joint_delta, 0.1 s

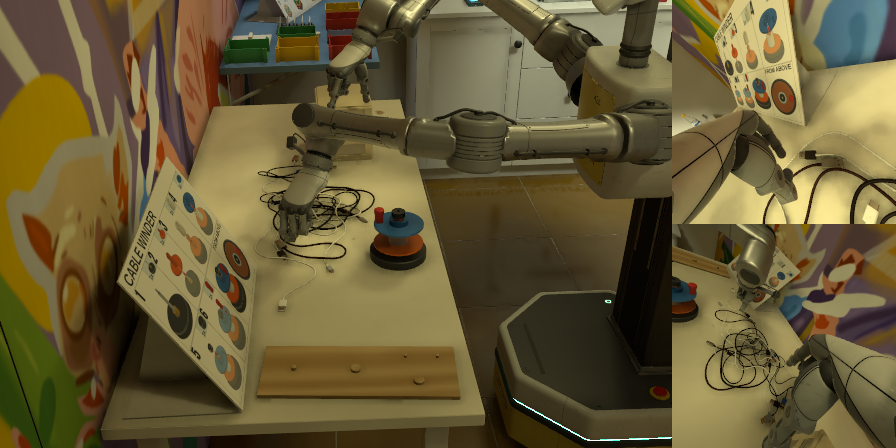R joints 114 63 -99 107 96 -45 35, 684 -119 200, 0 1 -100, 81 58 0, 73, tips 9 -10 133, 16 110 135, 7 47 80, -11 43 71. L joints 91 40 -82 52 -116 89 -89, 803 246 49, 0 0 -100, -49 -87 0, 8, tips 17 -34 122, 18 -69 124, 7 -47 80, -11 -44 71. Torso joints 479. Base. Camera 707 1554 838, 1 -86 -50, -100 1 -3

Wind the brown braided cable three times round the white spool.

R500500500500500500500501t500500500i500501500m501500500r500500500 L484501496505494480504501t499500499i500500500m500500500r500500500
